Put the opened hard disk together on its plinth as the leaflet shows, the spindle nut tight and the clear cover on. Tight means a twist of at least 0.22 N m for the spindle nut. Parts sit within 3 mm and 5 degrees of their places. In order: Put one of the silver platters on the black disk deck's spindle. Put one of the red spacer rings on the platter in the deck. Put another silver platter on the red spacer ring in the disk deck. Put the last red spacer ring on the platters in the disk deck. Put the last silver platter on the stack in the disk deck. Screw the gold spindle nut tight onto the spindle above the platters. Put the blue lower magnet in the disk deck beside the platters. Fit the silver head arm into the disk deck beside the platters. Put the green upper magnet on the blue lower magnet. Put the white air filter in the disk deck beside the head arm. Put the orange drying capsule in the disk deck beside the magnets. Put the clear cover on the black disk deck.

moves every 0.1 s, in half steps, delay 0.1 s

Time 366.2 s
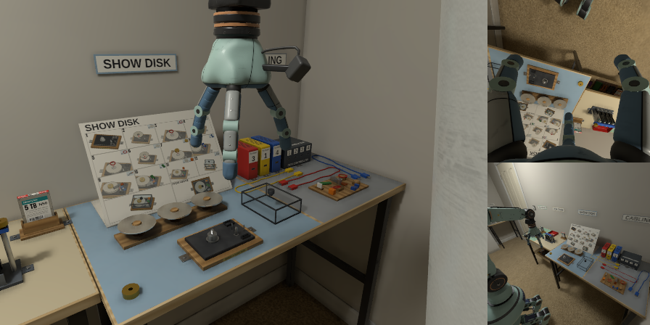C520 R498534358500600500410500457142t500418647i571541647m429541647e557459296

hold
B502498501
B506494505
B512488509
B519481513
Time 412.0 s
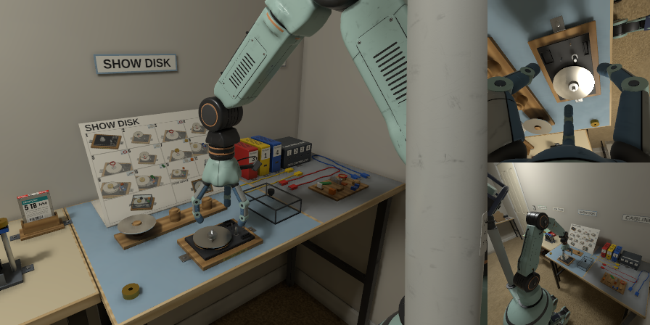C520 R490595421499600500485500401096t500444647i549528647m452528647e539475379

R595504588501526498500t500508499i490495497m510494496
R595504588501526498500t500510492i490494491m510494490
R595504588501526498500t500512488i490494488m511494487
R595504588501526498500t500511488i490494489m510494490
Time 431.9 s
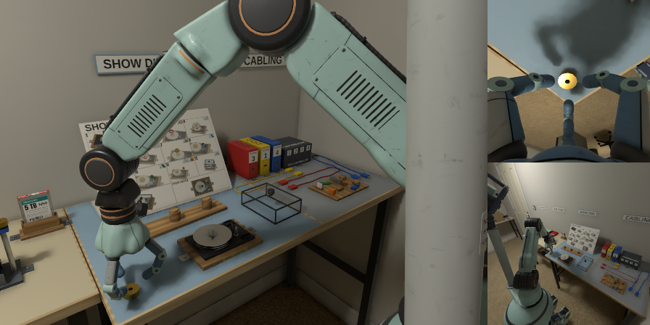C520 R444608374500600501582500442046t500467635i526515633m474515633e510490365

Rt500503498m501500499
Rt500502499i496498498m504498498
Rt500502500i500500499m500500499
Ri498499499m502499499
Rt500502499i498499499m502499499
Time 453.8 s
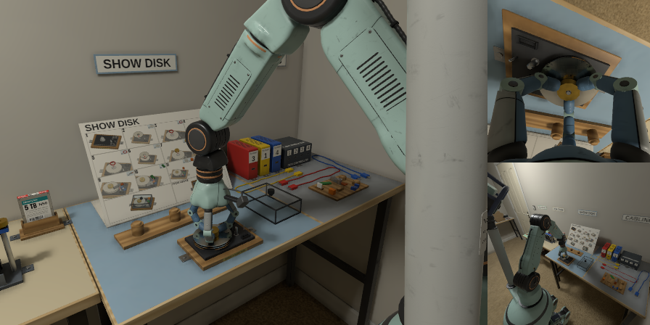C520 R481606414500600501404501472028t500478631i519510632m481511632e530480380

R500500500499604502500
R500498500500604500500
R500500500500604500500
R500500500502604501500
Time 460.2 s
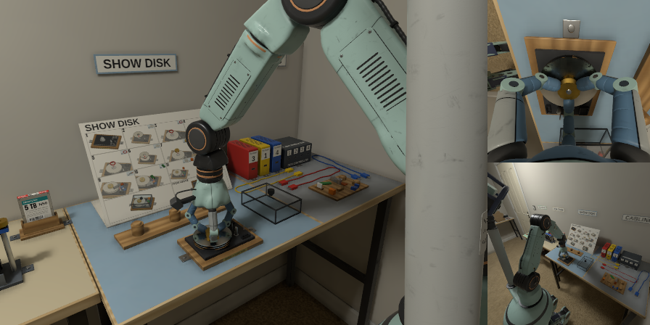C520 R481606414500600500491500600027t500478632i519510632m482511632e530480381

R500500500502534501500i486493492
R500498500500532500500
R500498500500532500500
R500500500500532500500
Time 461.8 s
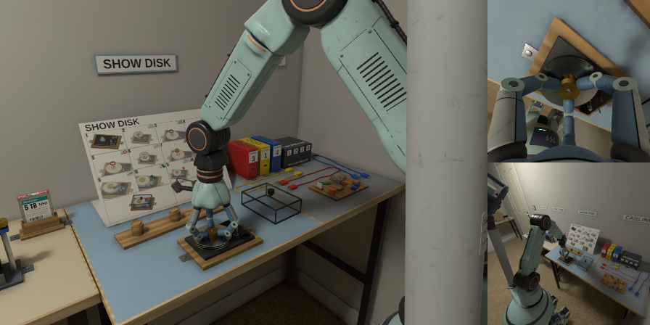C520 R481606414500600500578500563027t500478632i520509632m482511632e530480381

R500498500502532501500
R500498500500532500500
R499498502500532500500m516487486
R500498500500532500500
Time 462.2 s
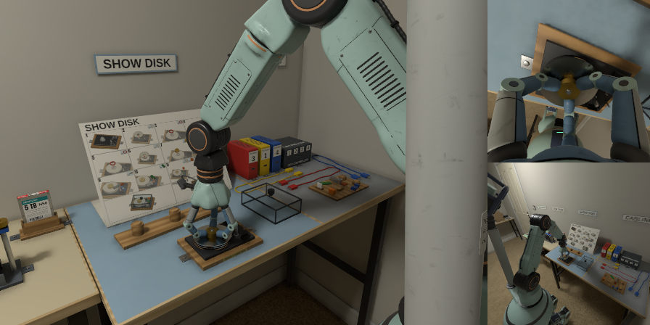C520 R481606414500600501589500545027t500478632i520509632m482511632e530480380

R500498500500532500500
R500498500500524500500
R500498500500516500500
R500498500500512500500i479493485m515485486
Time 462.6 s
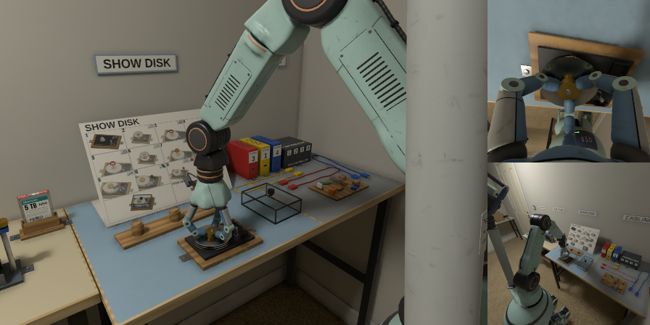C520 R481606414500600500596500527027t500478632i520508632m483512632e530480380

R500498500500512500500
R500498500500512500500
R500498500500512500500
R500498500500512500500i478494485m515484486
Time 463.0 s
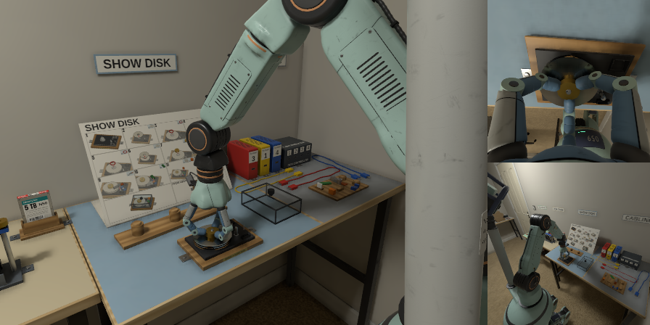C520 R481606414500600500598500519027t500478632i520508632m482512632e530480380

R500498500500512500500
R500500500500512500500
R500500500500512500500
R500498500500514500500
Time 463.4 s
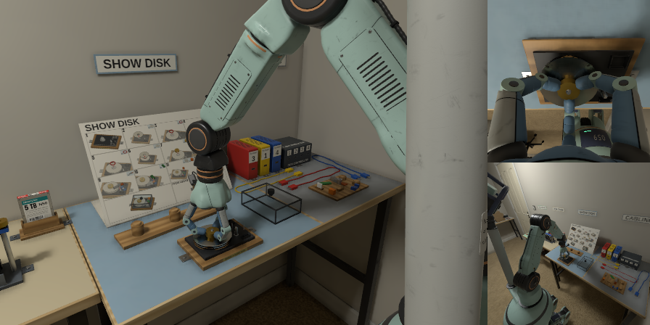C520 R481606414500600500599500511027t500478632i520508632m482512632e530480380

R500500500500514500500i478495485m514483486
R500500500500512500500
R500500500500512500500
R500500500500512500500
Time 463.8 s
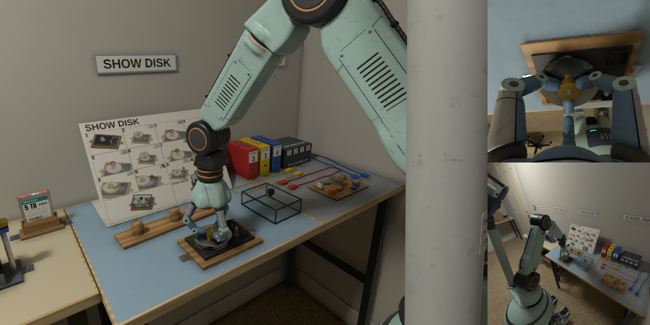C520 R481606414500600500600500503027t500478632i520508632m482510632e530480380

R500500500500514500500t500513491i477496485
R500500500500514500500
R500498500500512500500
R500498500500512500500
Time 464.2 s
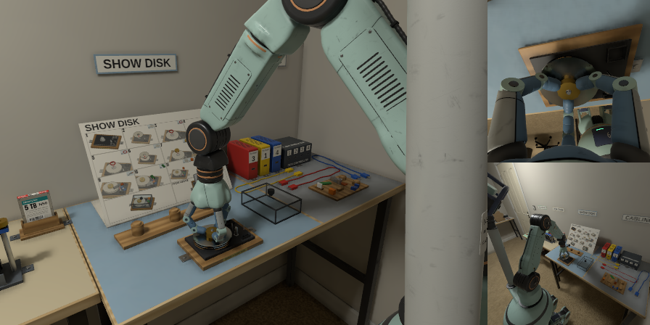C520 R481606414500600501600500495027t500478632i520509632m481510631e530480380

R500500500500500500500
hold
hold
hold
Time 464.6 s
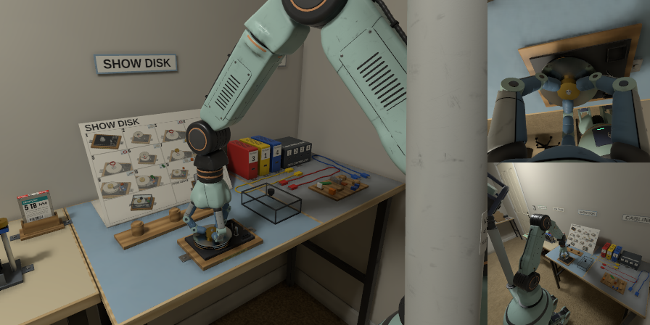C520 R481606414500600500600500495027t500478631i519510632m481510632e530480380

hold
Rt500512493i481494488m514487489
Rt500505497i491498496m506494496
Rt500499500i501500500m500500501
Rt500497500i502501500m498501500
Rt500495500i503503500m496502500
Rt500495501i504504500m495503500
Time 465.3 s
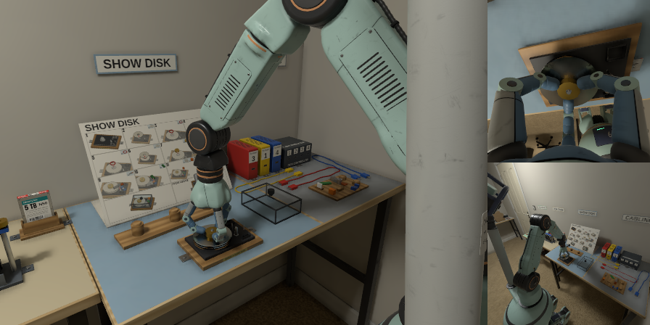C520 R481606414500600500600500494032t500476632i522510632m480511632e530480380

Ri503504500
Ri502502500
hold
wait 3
R500484500
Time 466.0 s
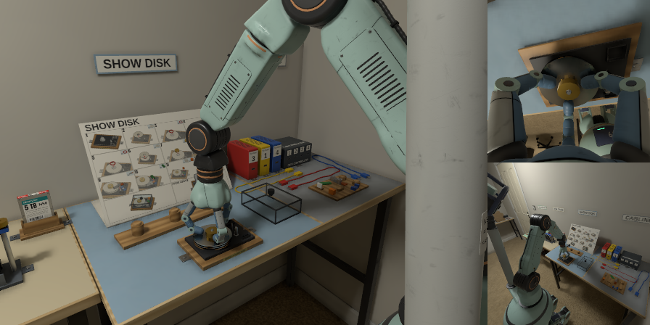C520 R481606414500600501600500494041t500471633i525514632m475514632e530480380

R504468502
R522464515
R545470531501502498500t500507500i495497501m505497500
R569482551i491495501m509495500
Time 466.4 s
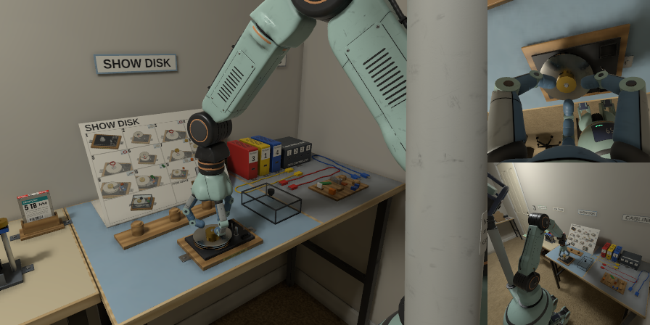C520 R483601415500600501600500494041t500471633i525514632m475514632e533478379

R591494564503502499500i494497500m504498500
R600500568504504497500t500503500i495497500m505498500
R600500568t500502500m503498500
R601502571502504496500t500503500i498499500
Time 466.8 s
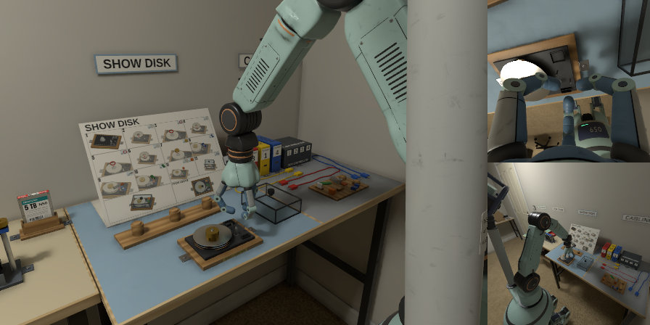C520 R505599429501600502600499491025t500479633i517510633m482510633e544474383

R600502570504504497500t500500499i497499499m502499499
R600502570t500505497i492495495m507496496
R603502572504502497500t500501499i497498498m503499499
R601502571504504497500t500505498i495497497m506497497
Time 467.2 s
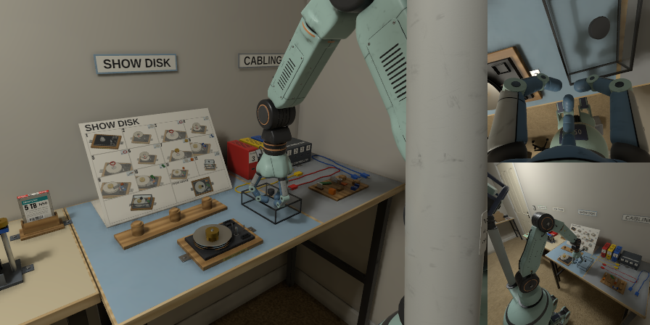C520 R524599443502600503599499489018t500481632i513508632m486508631e549475387

R601502571504504497500t500500501i504503502m497502502
R602504569502504496500
R603502572502504496500t500498502
R601502571504502497500
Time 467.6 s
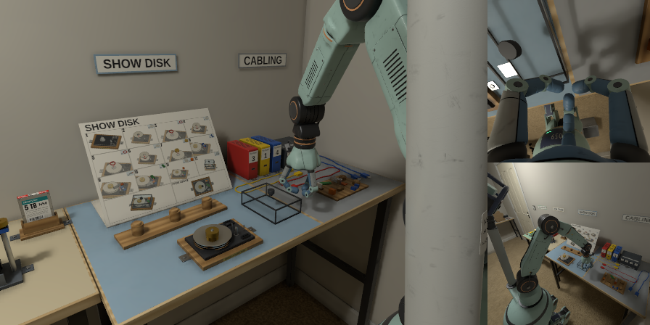C520 R549599460503600504599498486017t500483632i514509632m486508632e558478396

R601502571504502497500i501500501
R602502569504504497500
R602504569504504497500
R600504570504504497500
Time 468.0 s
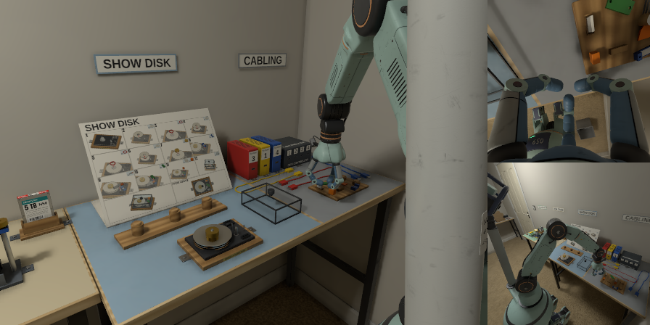C520 R569600474504600506599497484020t500482633i515509633m485509632e565483403

R595504565504504497500
R581506557
R563512544504502497500
R540518528
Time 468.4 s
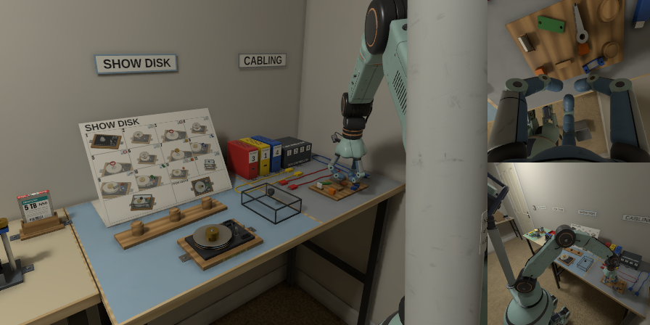C520 R591601489505600508598496482020t500482633i516509633m485509632e575492414

R520520514
R506514505
hold
hold
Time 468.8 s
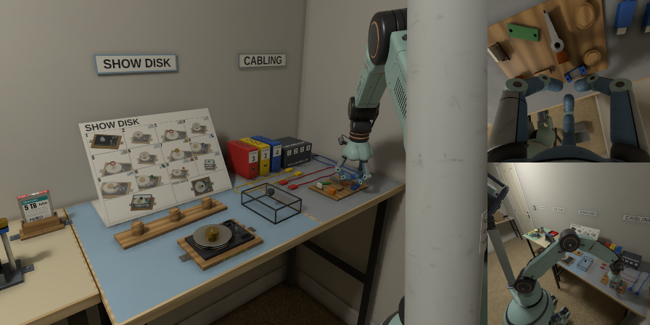C520 R595604492506599508598495481020t500482633i516509633m485509632e577495416

hold
hold
R498512499
R498522499
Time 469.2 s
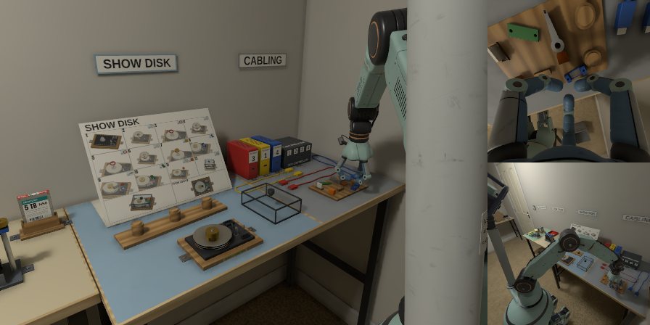C520 R595604492506599509598495481020t500482633i516509633m485509632e577495415

R499524502498500499500
R499522502
R500518500
R501516498
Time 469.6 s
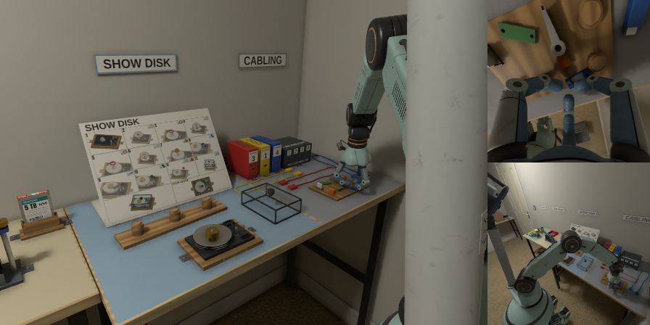C520 R595609492507599508598495481020t500482633i516509633m485509632e577497417

hold
hold
Rt500505500i496497500m504498500
hold
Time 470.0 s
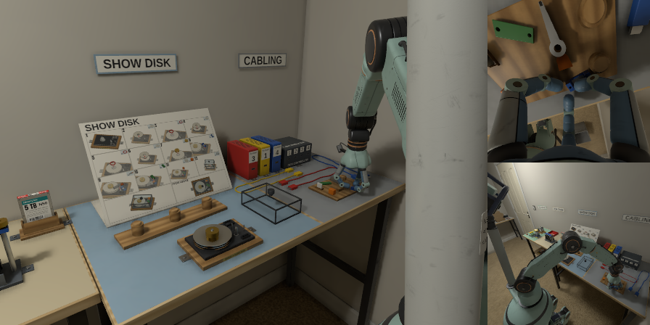C520 R595611492507599508598495481019t500482633i515509633m485509632e577498418

Rt500505500i495497500m504498500
Rt500505500i495498500m504497500
Rt500501499i497499498m502498499
Rt500506495i490495492m509494493
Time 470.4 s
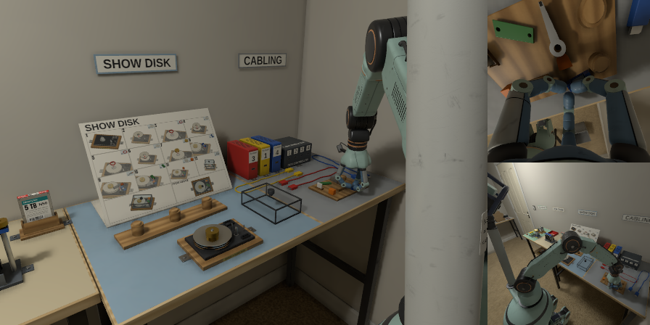C520 R595611492507599508598495481009t500488633i511506633m489507633e577498418

Rt500511491i484491486m516491486
Rt500509494i488493490m513493490
hold
hold
R499486502
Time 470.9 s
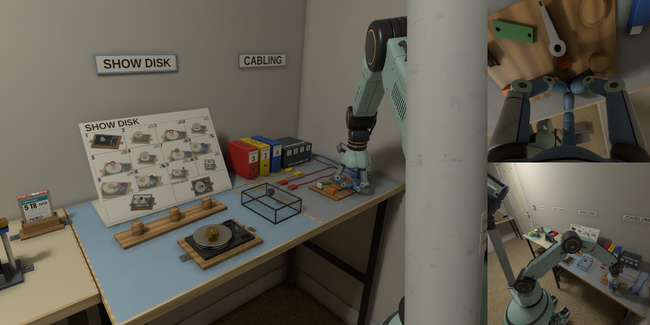C520 R595611492507599508598495481009t500488633i511506633m489506633e577498418

R498468499
R492450494500490500500
R482442487498474499500
R452456466496456500500
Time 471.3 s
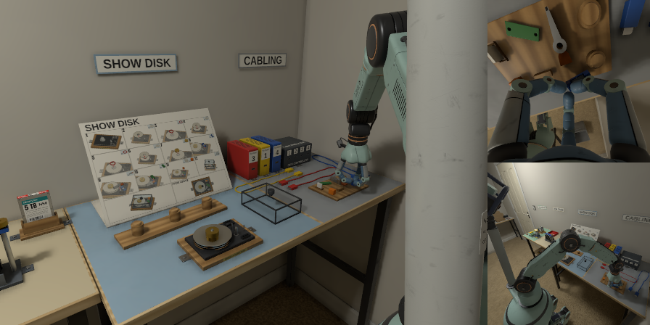C520 R594605491506599508599495484009t500488633i511506633m489506633e576495415

R420474444496440500500
R403486429496434500500
R399490425495436502500t500510492i486492488m514492488
R397492424495436502500t500511492i485491487m516492487
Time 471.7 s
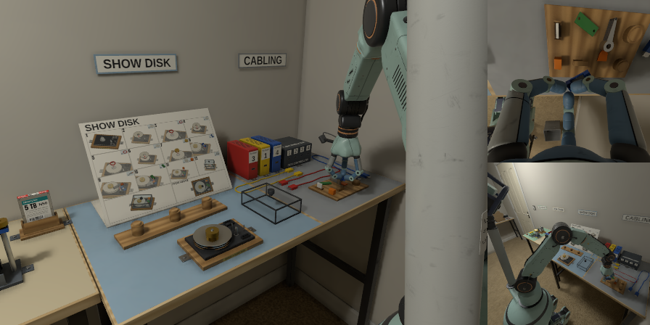C520 R579598480504600508597494525009t500488633i511506633m489506633e569485406

R395494423495436502500t500512491i484491486m517491486
R395494423496436503500
R396492426496436503500
R398492427498436504500
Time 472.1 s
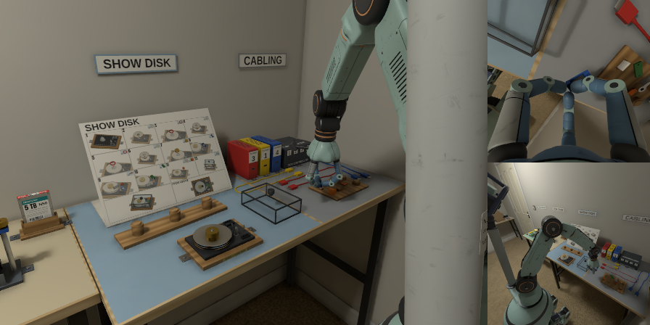C520 R553596461499600506570496572009t500488633i511506633m489506633e559475392

R396494426498438504500
R395494423498436504500
R395492423500436504500
R398492427501438503500
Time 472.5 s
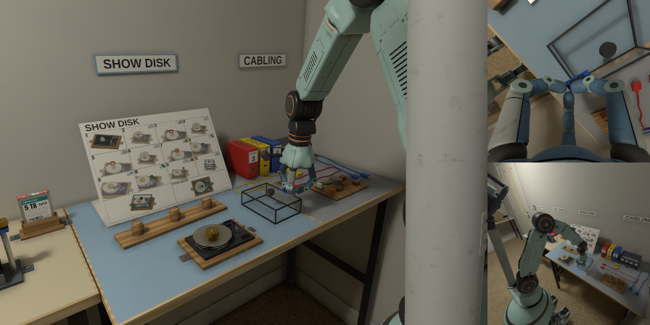C520 R533595447496600505533497594009t500488633i511506633m489506633e555472385

R396494426501436503500
R402500431502438505500
R414506439502444505500
R438520457500462504500
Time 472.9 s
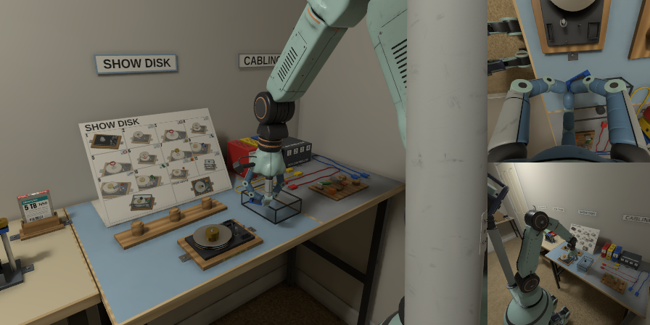C520 R509594429492600504482495598009t500488633i511506633m489506633e548470377

R461536475501480503500
R480540486499492502500
R492532494
R498518499
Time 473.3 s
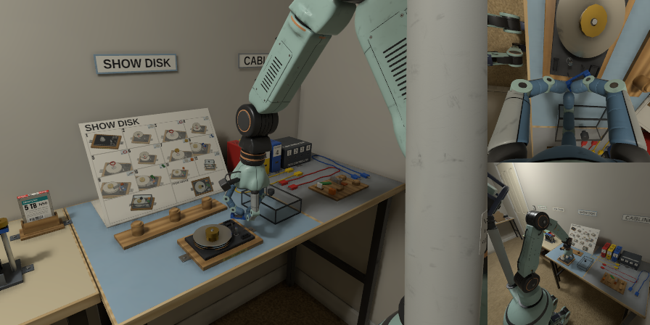C520 R501601424490599502468495594009t500488633i511506633m489506633e544473380

hold
hold
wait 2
R500502500
R501506498
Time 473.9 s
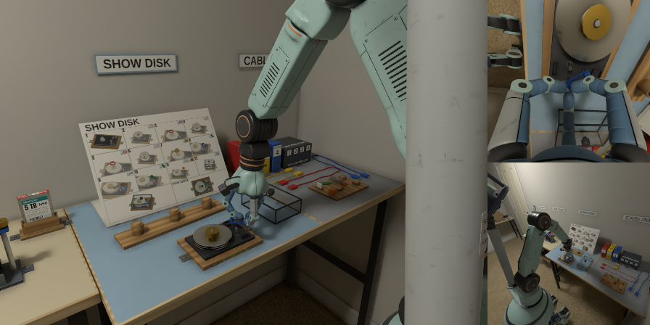C520 R501603424490599502468495595009t500488633i511506633m489506633e543474381

R501510498
R501510498
R500510500
R500512500
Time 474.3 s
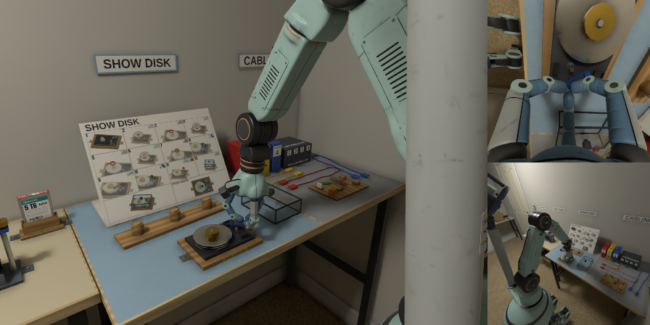C520 R501605423490599502468495595009t500488633i511506633m489506633e542475382

R500512500
R500510500
R500508500
hold
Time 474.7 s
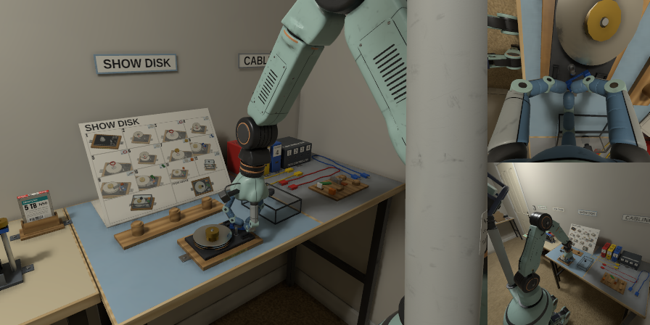C520 R501607424490599502468495595009t500488633i511506633m489506633e542475383

hold
hold
Rt500507496i490494493m511494492
Rt500501499i498499499m502499499
Rt500498500i501501500m499501500
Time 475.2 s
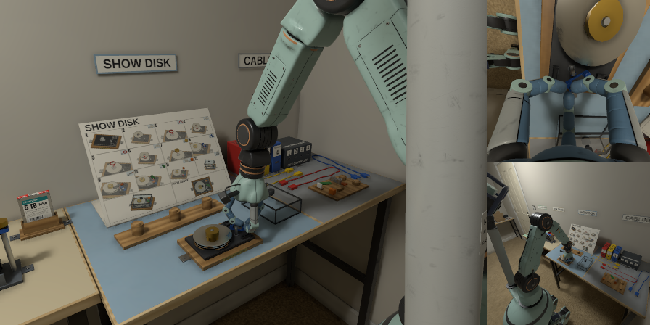C520 R501607424490599502468495595009t500488633i511506633m489506633e541476383

Rt500497500i502501500m498501500
hold
Ri502501500
hold
hold
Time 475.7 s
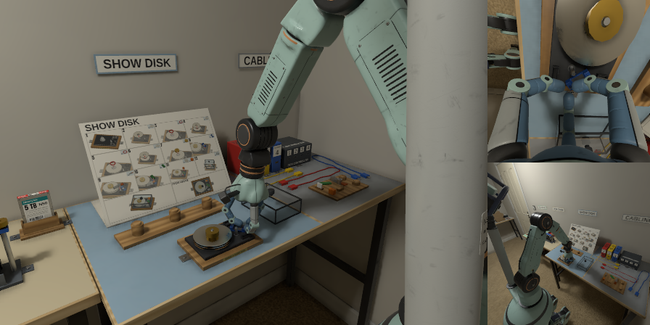C520 R501607424490599502468495595014t500485633i513507633m487507633e541476383

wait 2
R500484500
R505466504500504500500t500497500i503502500m497502500
R522458519498518499500
R541460540496530498500
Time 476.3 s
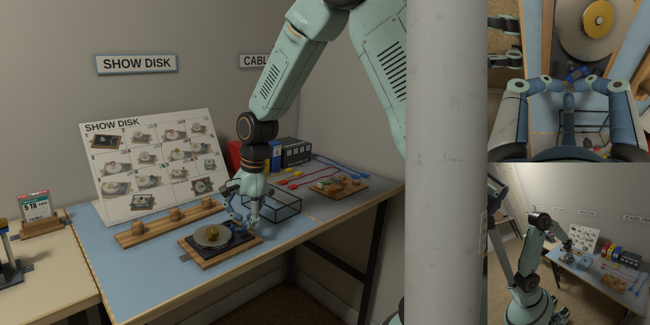C520 R502603424490599503471495596017t500483633i514508633m486508633e543474381

R565474564495538497500
R583490582495542497500
R593498589496542498500
R596500591497542496500
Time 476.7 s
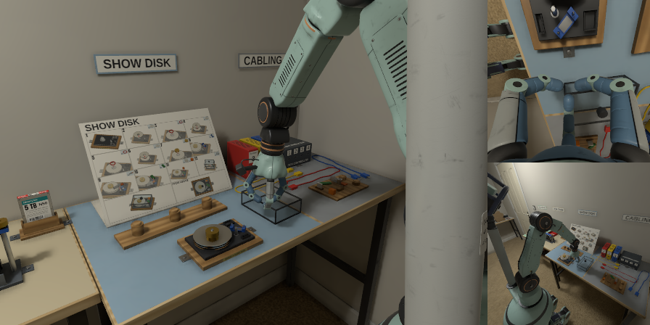C520 R518598439491600501500499600020t500482633i516509633m484509633e549473384

R595500590498542495500
R593500589498542495500
R594502591497542496500
R594502591497542496500
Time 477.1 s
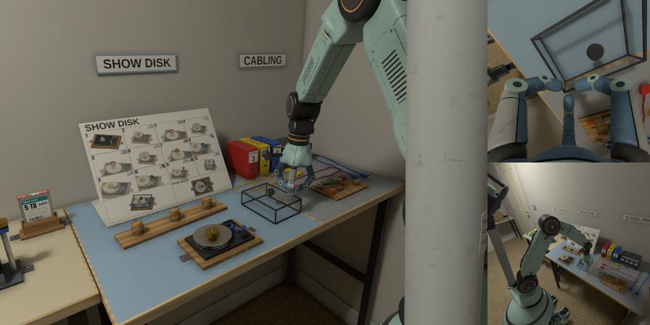C520 R539597459494600501532501595021t500482633i516509633m484509633e555477394

R593500589500542496500
R596500591500544496500
R594500591500542496500
R594502591500542496500
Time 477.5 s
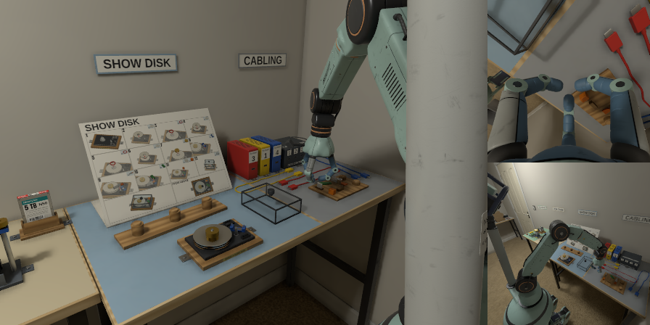C520 R562597481497600500563502577021t500482633i516509633m484509633e564488409

R594502591500542496500
R588502584500540496500
R579508576500538496500
R561516558502534496500
